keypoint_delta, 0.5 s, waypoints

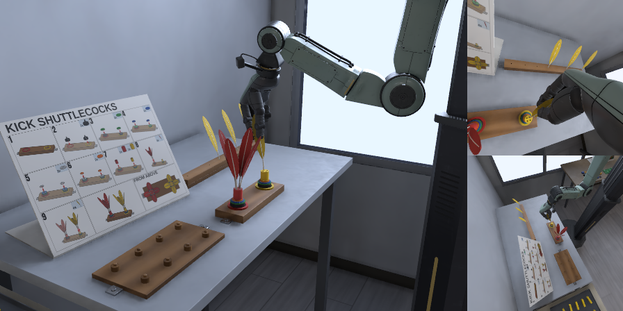R 68 338 1227, 13 94 -31, -38 34 86, 0, tips 20 44 149, 31 61 151, 9 62 150, -13 49 76. Base. Camera 1344, 0 31 95, 100 -1 0

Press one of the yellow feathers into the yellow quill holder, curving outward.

R509500504489500495491500496t504531485i495484493m498485492r500501495 B500500500
